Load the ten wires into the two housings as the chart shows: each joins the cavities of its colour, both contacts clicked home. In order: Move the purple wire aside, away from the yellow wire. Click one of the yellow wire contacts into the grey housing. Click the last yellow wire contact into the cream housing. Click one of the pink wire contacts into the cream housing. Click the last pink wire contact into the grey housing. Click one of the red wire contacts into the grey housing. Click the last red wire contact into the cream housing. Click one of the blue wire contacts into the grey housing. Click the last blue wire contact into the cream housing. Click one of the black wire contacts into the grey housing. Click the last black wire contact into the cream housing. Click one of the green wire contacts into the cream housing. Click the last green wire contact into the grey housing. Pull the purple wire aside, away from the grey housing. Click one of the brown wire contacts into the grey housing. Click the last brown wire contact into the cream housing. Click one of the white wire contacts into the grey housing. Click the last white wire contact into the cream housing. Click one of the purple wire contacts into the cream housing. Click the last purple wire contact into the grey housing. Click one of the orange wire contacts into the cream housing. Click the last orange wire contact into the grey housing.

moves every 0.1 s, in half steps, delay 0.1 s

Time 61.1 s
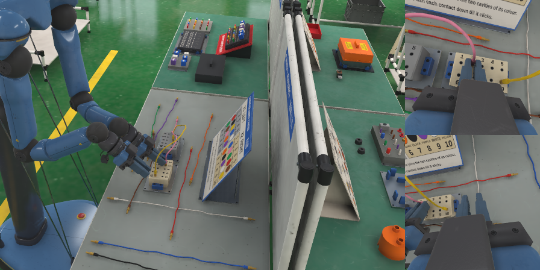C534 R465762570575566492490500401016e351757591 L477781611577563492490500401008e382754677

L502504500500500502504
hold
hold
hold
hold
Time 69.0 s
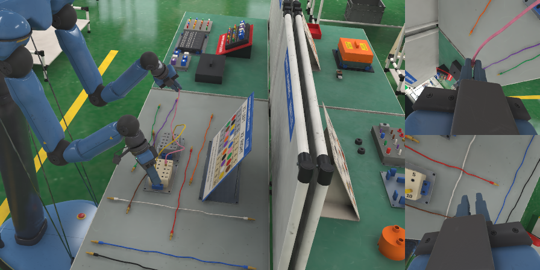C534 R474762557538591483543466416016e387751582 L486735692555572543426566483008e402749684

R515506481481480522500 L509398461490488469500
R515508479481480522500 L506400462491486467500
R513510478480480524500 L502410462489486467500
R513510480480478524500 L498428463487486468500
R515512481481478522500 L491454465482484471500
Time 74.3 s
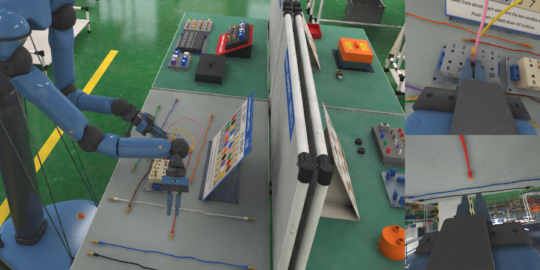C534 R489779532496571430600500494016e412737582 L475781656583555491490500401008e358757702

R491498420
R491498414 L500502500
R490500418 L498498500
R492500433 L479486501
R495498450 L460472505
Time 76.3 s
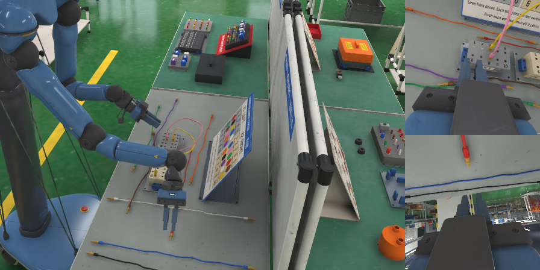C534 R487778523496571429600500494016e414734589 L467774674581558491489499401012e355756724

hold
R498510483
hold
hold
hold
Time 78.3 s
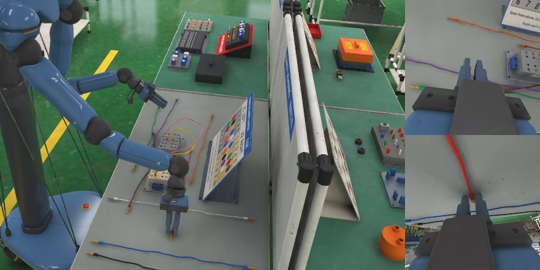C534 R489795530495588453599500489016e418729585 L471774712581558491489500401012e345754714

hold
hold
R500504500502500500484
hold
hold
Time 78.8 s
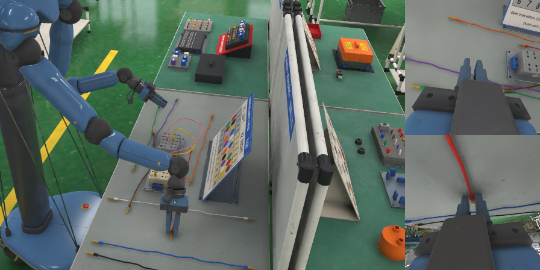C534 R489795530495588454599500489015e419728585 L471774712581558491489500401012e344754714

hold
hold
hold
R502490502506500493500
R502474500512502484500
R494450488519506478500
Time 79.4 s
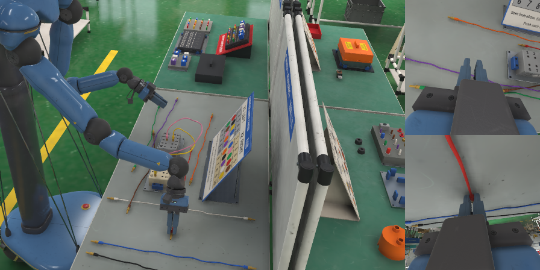C534 R489793530498590456599496488008e415731584 L471774712581558491489500401012e345754714

R485434474522508476500
R473426457522510476500
R465426445521510480500
R461430436520508484500
R459432434518508485500
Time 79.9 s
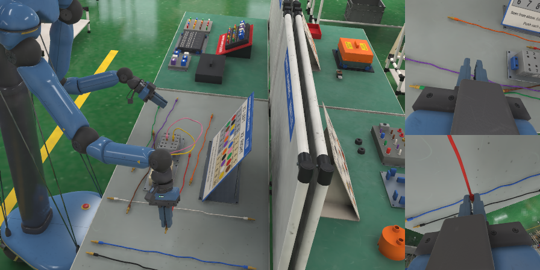C534 R483775520515595474595479478008e407734575 L471773712581558491489500401012e345754714

R456432433516508485500
R454432432514508485500
R454434430514510485500
R454436432513510487500
R454436432513510487500
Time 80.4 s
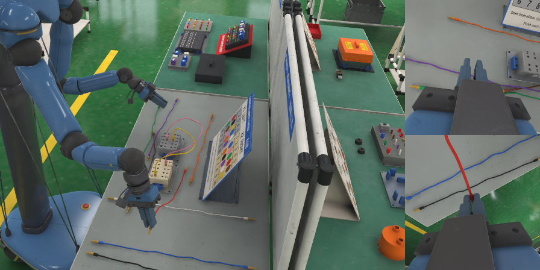C534 R471757501527595486589470467008e402729560 L471774712581558491489500401012e345754714

R452438430514510485500
R450438429514510485500
R450436431514510485500
R449436433514510485500
R447436435514512483500
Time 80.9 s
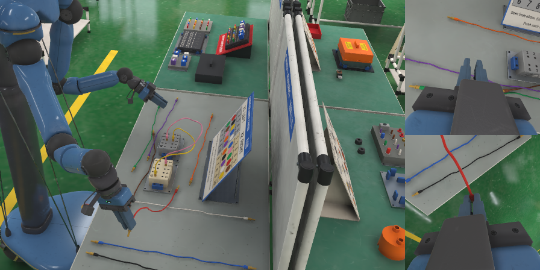C534 R458739482540592495581463454008e395718544 L471774712581558491489500401012e345754714

R445436436515514481500
R442438438515514481500
R441438444517514479500
R439438452517516477500
R444446467520518476500
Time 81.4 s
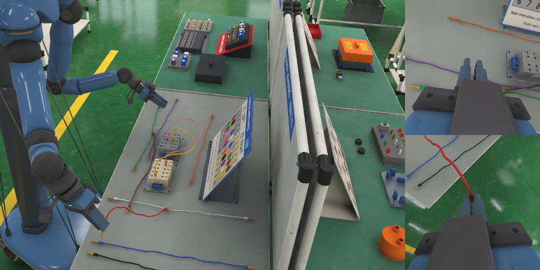C534 R442722465556583503566457438008e383706531 L471774712581558491489500401012e345754714

R450458485524518477500
R457472507527516479500
R466484525527516481500
R474494543529516482500
R481504559531514482500
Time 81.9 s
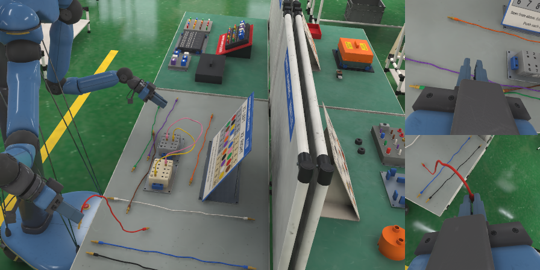C534 R430714465572569509546463419008e372711530 L471774712581558491489500401012e344754714

R485514575531512482500
R491520586533510483500
R497526598532508485500
R501530605532506487500
R507532606531506489500
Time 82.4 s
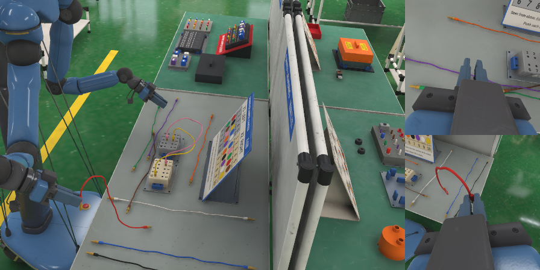C534 R427719488583553518531483407008e366732546 L471773712581558491489500401012e345754714

R511534605529504490500
R513534605528502492500
R515534606526502494500
R520532605525502497500
R522532603525500499500
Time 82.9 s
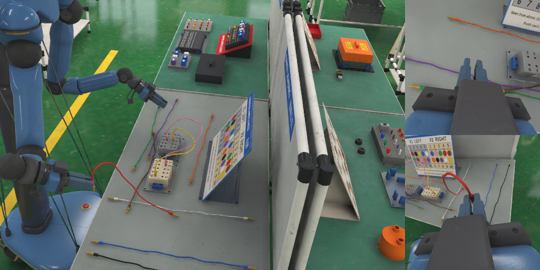C534 R430728517587541526526506404008e365748569 L471774712581558491489500401012e345754714

R526530604522500503500
R528528603521500505500
R530524603521500509500
R532522604518500510500
R533522602516502512500
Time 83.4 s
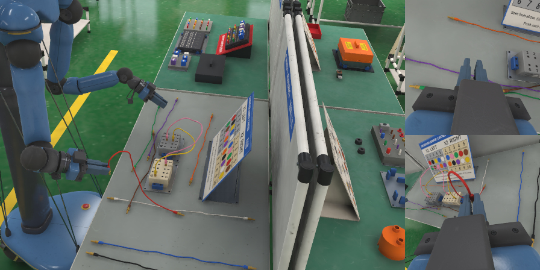C534 R437735545586539534524527407008e363755591 L471774712581558491489500401012e345754714

R533520602516502512500
R533516602514502509500
R530516603512502509500
R528516603510502508500
R526514602507502506500
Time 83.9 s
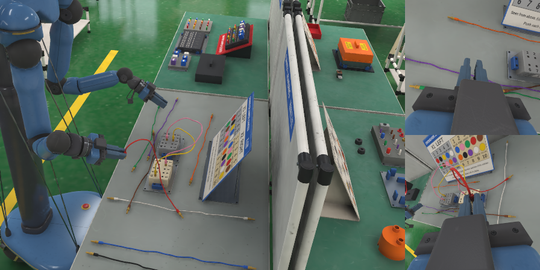C534 R446740573582543537518541411008e356757608 L471774712581558491489500401012e345754714

R522514603503502505500
R520514603500502502500
R520514605496502501500
R520514605
R518516604494500499500
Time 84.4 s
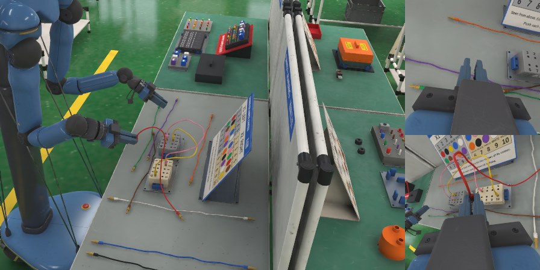C534 R452744602582546535515542411008e341756615 L471774712581558491489500401012e345754714

R518518604492500498500
R518518602490502498500
R518518602490502498500
R520518603490502498500
R522520603491504496500
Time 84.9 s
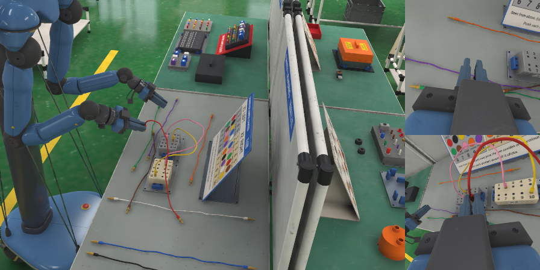C534 R456749631583548530513535407008e337755605 L471774712581558491489500401012e345754714

R522522603491506496500
R524526602488506497500
R529530599486508497500
R535534590484510497500
R549544573482514496500
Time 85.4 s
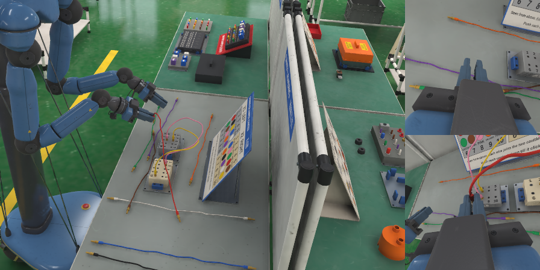C534 R463757658586548518507524403008e353757606 L471774712581558491489500401012e345754714

R562556553479516495500
R568560525476518497500
R567560501478518499500
R553548493481514502500
R534534495487508503500
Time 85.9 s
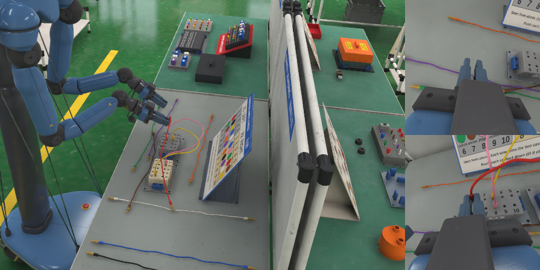C534 R480772667589546495492504400008e369756619 L471774712581558491489500401012e345754714

R517518498494504501500
hold
hold
hold
R500500498
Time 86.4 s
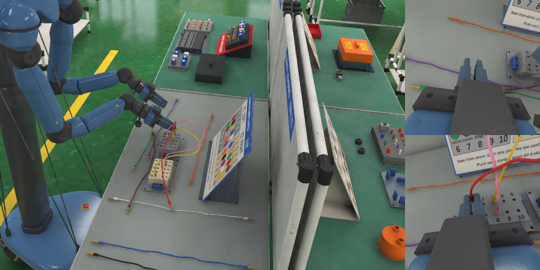C534 R483775667588546491489500401008e371755621 L471774712581558491489500401012e344754714

hold
R500500500
R500504502500500502500
R500514502
R500522502
R500518500
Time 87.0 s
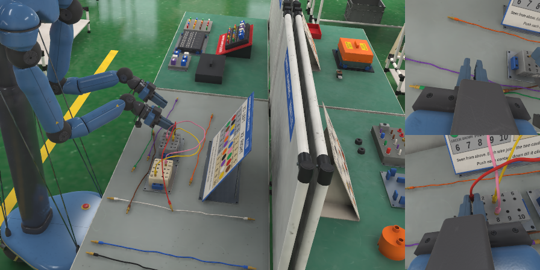C534 R484778667588547490489500401008e371755621 L471774712581558491489500401012e345754714

hold
hold
hold
hold
hold
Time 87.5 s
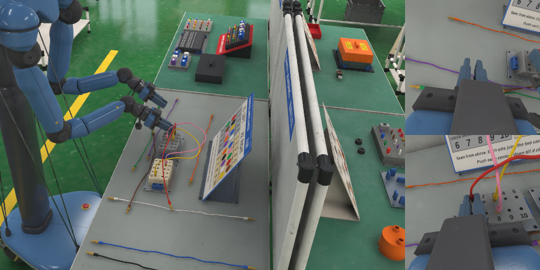C534 R484778667588546491489500401008e371755621 L471774712581558491489500401012e344754714

hold
hold
hold
hold
hold
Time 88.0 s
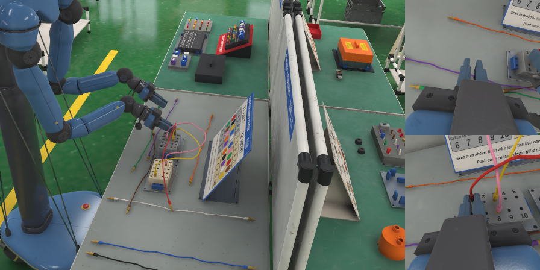C534 R484778667588546491489500401008e371755621 L471774712581558491489500401012e344754714

hold
hold
hold
R500516500
R498524500501500504500
R498526500
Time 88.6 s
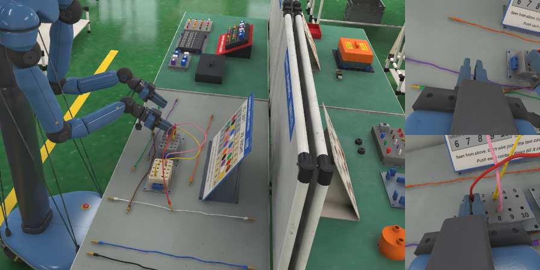C534 R484779667588546491489500401008e371755621 L471773712581558491489500401012e345754714

R498530498501500506500
R498530498500500508500
hold
hold
hold
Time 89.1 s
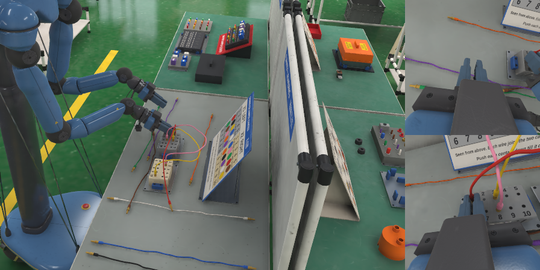C534 R483781667588546491489500401008e371755621 L470773712581557491489500401012e344754714

hold
hold
hold
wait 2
R500512498499500504500
R500504498500500502510
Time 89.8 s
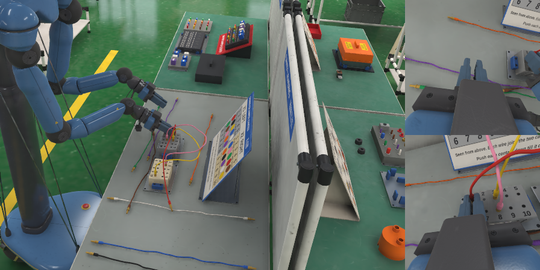C534 R483781667588546491489500401008e371755621 L470773712581557491489500401012e344754714

R500502498500500502504
hold
hold
R496500501
R475492503
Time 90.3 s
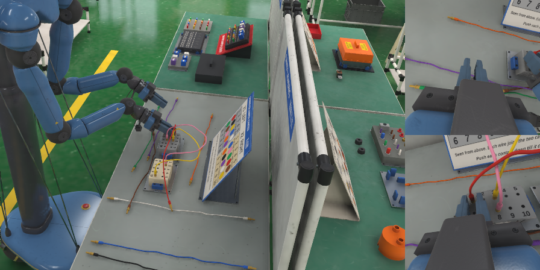C534 R483781667588547491489500401012e371755621 L471773712581558491489500401012e345754714

R454478506
R449448509502496502500
R453422510501492506500
R467406503498488510500
R483404492493486511503
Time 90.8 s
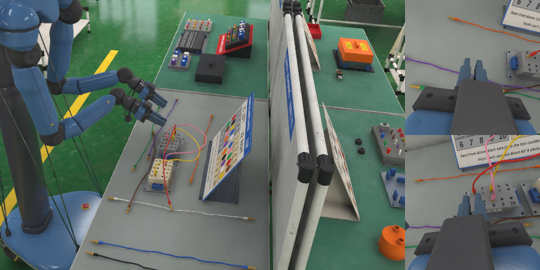C534 R471765669586551495495499400012e366756617 L471773712581558491489500401012e345754714

R488422471488484516500
R486446452481482520500
R484470433477482521500
R483490420477482521500
R483504412477482521500
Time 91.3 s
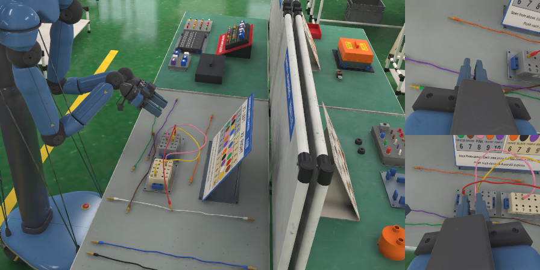C534 R467753654576565499514483402015e367756616 L471774712581558491489500401012e345754714

R484508408475482519500
R486510409475484519500
R487506413477484521500
R487502419477482521500
R490498424475482521500
